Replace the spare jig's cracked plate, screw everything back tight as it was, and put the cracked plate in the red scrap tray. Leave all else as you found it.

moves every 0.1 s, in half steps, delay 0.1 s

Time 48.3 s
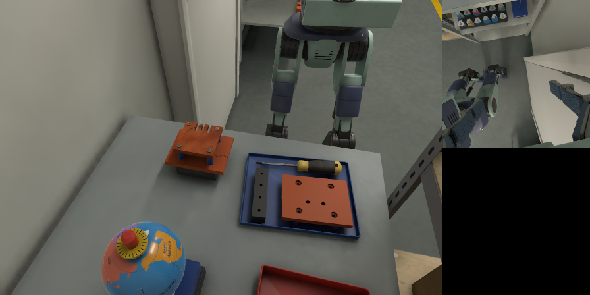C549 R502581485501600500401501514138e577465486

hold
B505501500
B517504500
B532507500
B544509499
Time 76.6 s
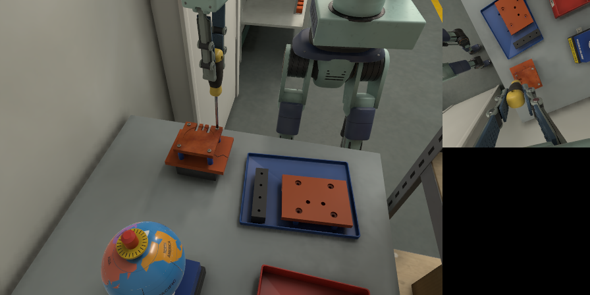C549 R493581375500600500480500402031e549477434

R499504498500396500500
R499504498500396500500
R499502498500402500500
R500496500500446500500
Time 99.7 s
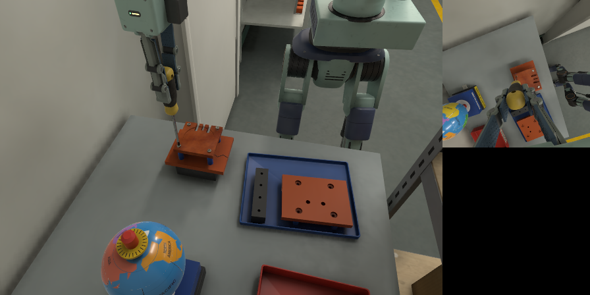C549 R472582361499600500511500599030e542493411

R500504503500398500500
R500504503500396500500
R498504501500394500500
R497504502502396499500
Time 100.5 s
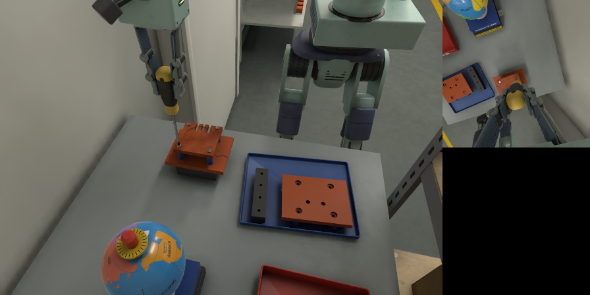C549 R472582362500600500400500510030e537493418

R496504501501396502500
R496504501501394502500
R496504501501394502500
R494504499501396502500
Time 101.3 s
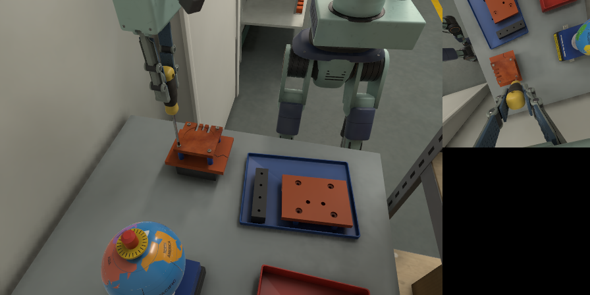C549 R471582362501600501492501400030e530496424

R498504497498396501500e481508521
R498504497498402501500
R499504498498440501500
hold
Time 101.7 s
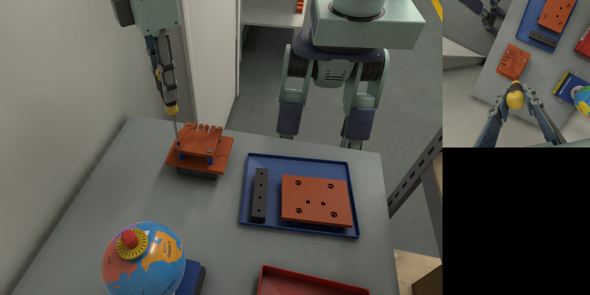C549 R471582361500600501560500420030e527497427

R497504500498496501500
hold
R497502500
R499496498498508501500
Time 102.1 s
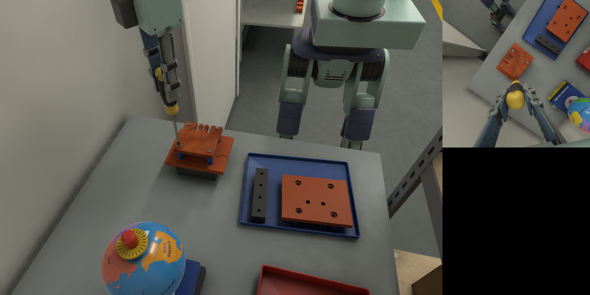C549 R471582361500600500563500423030e527497427

R499488498498522501500
R500486500498558501500
R500494503498592501500
R500498500499608498500
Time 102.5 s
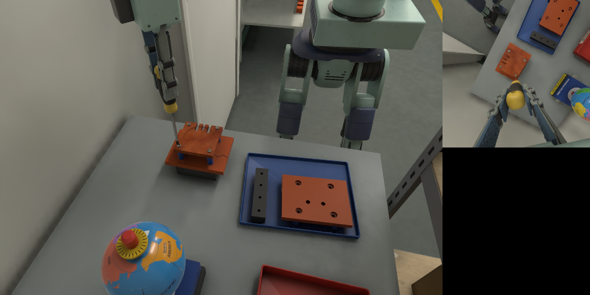C549 R471580361500600500536500407030e529495426

R500500500499610498500
R500500500500610500500
R501500502500608500500
R503498500500610500500
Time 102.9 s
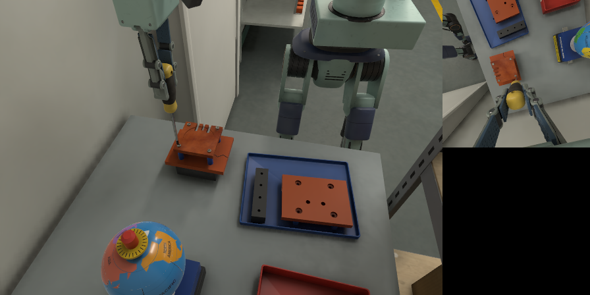C549 R471580361500600500455500411030e533494422

R503498500499610498500
R502500499499610498500
R500500500500610500500
R500500500500610500500
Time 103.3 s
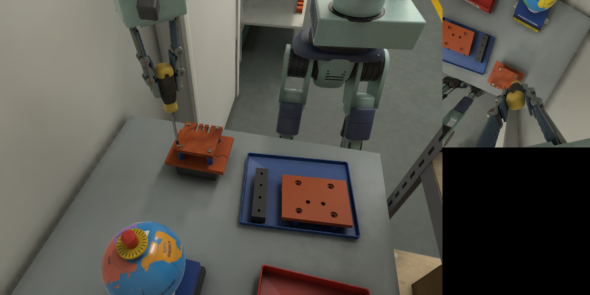C549 R471580361500600500403500474030e536493418

R502500499499608498500
R502500499497608500500
R502500499500610500500
R502498499500610500500
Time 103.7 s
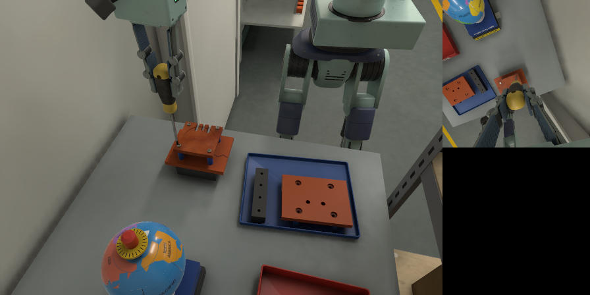C549 R471580361500600500416500554030e539493414

R499500498500610500500
R499500498497608500500e507502489
R499500498497608500500
R500498500500610500500
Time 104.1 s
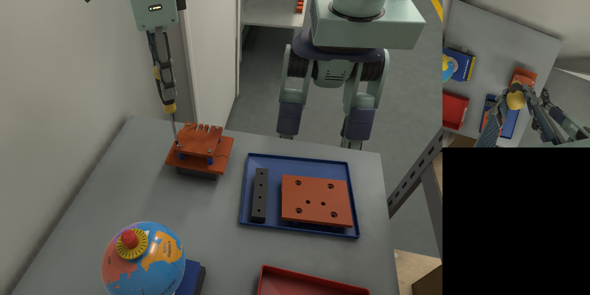C549 R471580361500600500483500599030e541493411

R502500499500612500500
R500500500500610500500
R498500501499610498500
R499500498497610500500
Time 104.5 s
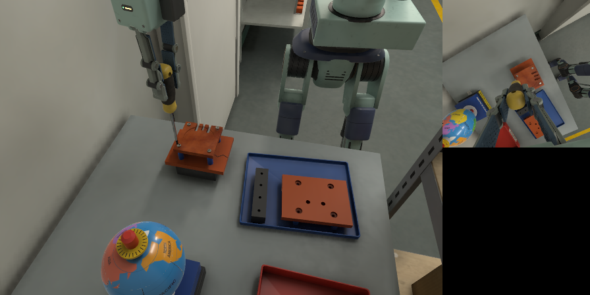C549 R471580361500600500562500578030e544495407

R499500498498610501500
R500498500500608500500
R500500500500610500500
R498500501500610500500
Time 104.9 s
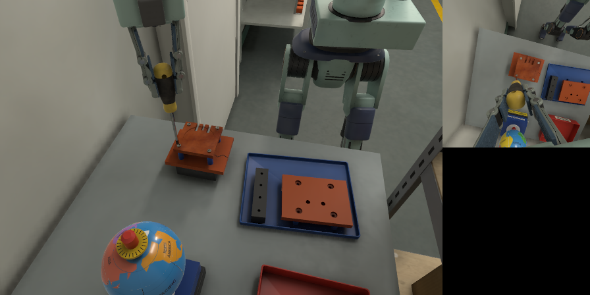C549 R471580361500600500600500505030e547496403

R498500501500608500500
R500500500498610501500
R500500500498600501500
R500500500500560500500
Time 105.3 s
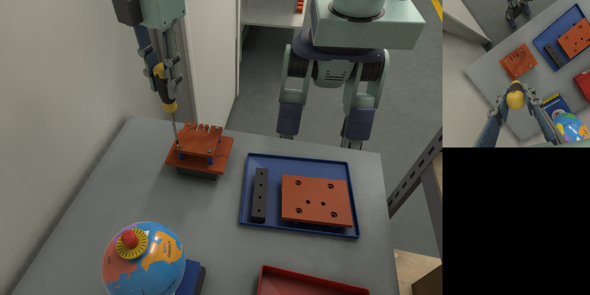C549 R471580361499600500571500430030e549498399

R500500500500520500500
R500500500500504500500
R501498502
hold
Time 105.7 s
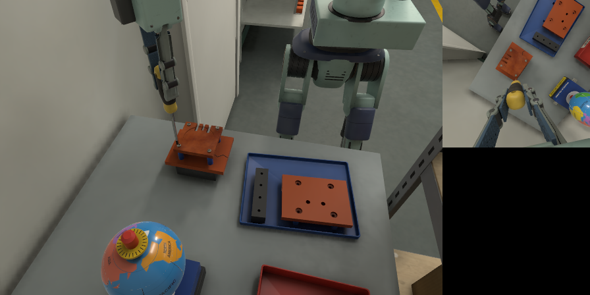C549 R471580361499600500557500418030e550498399

R501502502
R502504503
R502508503
R501510502500494500500
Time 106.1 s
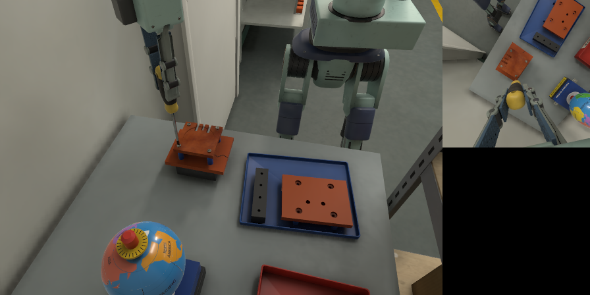C549 R471581362499600500558500418030e550498399

R500508500500456500500
R500504500502416499500
R500504500502400499500
R500504500502398499500
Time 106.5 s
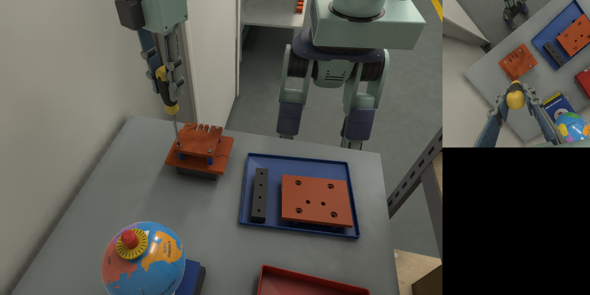C549 R471582361500600500591500458030e548497401

R500504500500396500500
R500504500500394500500
R500504500500398500500
R500504500500396500500
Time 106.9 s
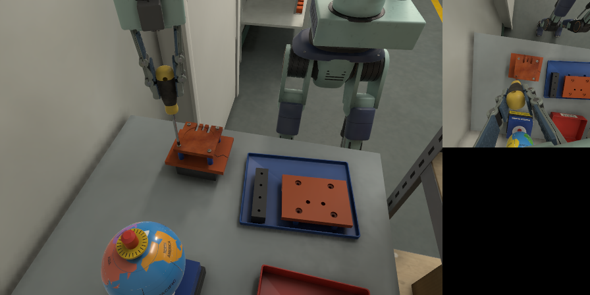C549 R471582361500600500594500535030e546495405

R500504500500396500500
R500504500500396500500
R500502500501394502500
R500502500501394502500
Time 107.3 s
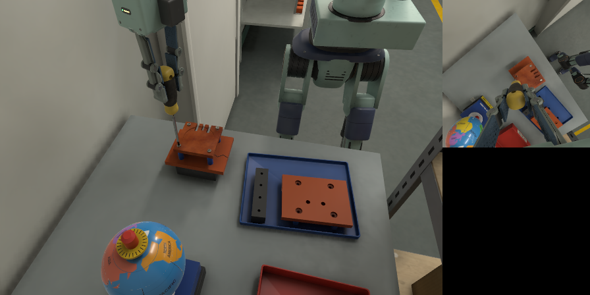C549 R472582361500600500541500591030e544494409

R498502501500394500500
R498502501500398500500
R498502501500396500500
R498502501501396502500
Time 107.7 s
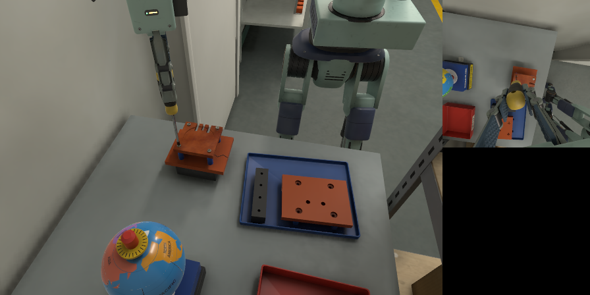C549 R472582362500600500463500593030e541493412

R498502501501394502500e483496524
R498502501500398500500
R498502501500398500500
R498502501500398500500
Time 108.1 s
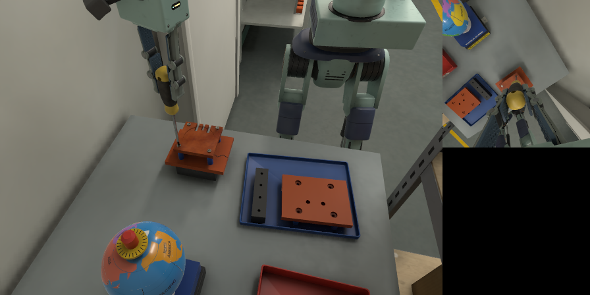C549 R472582362500600500408500539030e537493417

R498502501501396502500
R498502501500396500500
R498502501500396500500
R499502498500394500500
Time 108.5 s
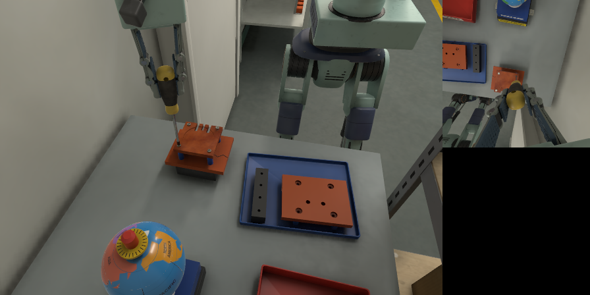C549 R471582362500600500408500461030e534493421

R499502498501396502500
R499502498501396502500
R497502500500398500500
R497502500500396500500
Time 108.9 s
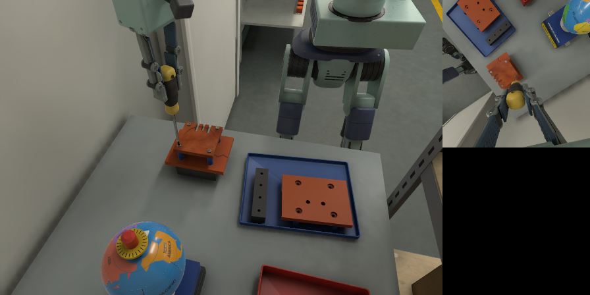C549 R471582362500600500463500407030e531494423

R500502500500396500500
R500504500500394500500
R500504500500396500500
R500502500500404500500
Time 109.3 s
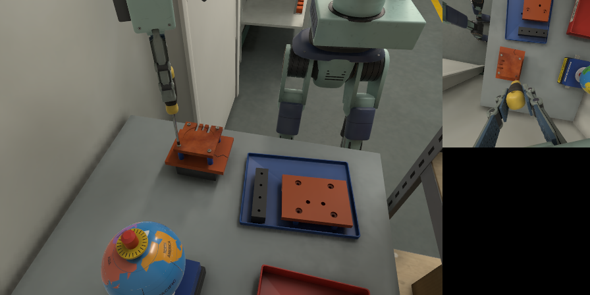C549 R471582362500600500541500409030e528496427

R500494500
R500488500500502500500
R500488500500554500500
R500494500500592500500
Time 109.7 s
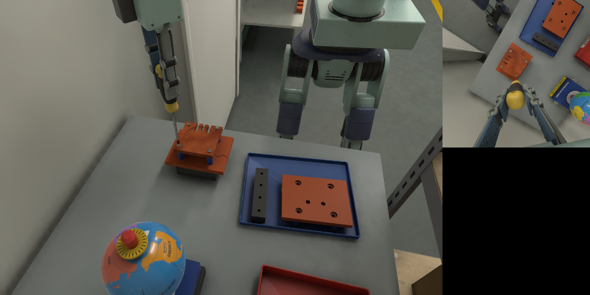C549 R471580362500600500545500411030e528495427

R500498500499608498500e511496489
R500500500499608498500
R501500502500610500500
R502498499500610500500
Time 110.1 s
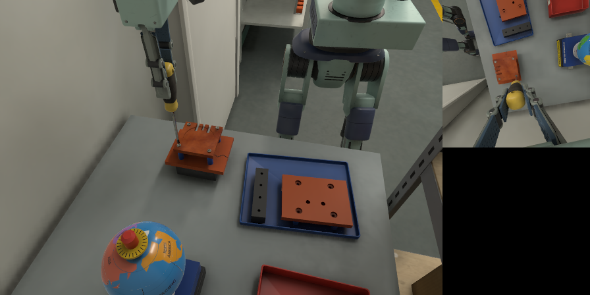C549 R471580362500600500465500406030e531494424

R503498500500610500500
R501500502500608500500
R501500502499608498500
R500500500497608500500
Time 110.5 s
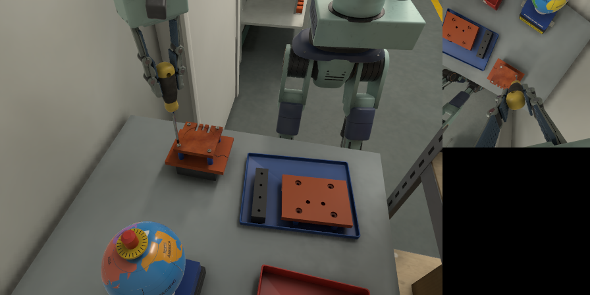C549 R472580362500600500407500464030e535493420

R500498500500608500500
R502498499500608500500
R502500499500608500500
R502500499499610498500
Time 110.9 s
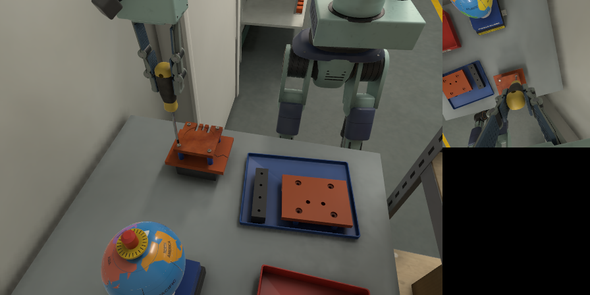C549 R472580362500600500410500544030e538492416

R500500497497610500500
R499500498500612500500
R500500500500610500500
R500500500500610500500
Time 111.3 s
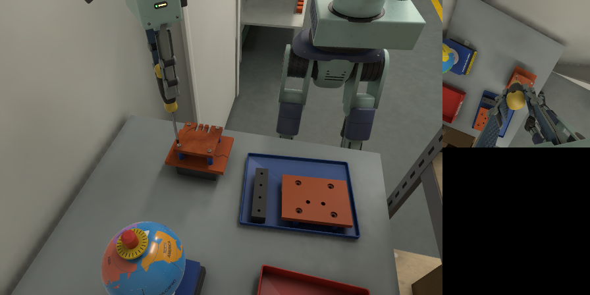C549 R472580361500600500473500596030e541493412

R500500500498610501500
R499498498498610501500
R499500498499612498500e507504487
R499500498499608498500
